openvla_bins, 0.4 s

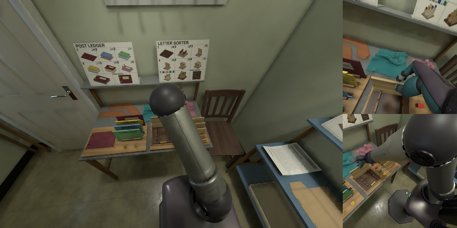R -76 21 889, -36 60 71, 10 -74 67, 2, tips 14 36 125, 23 51 126, 6 55 125, -10 41 59, -22 40 54. Base. Camera 868, 0 -67 -75

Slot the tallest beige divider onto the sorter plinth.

128 132 133 126 128 128 0 129 129 127 128 129 128 128 128 128 128 128 128 128 128 128 128 128 128
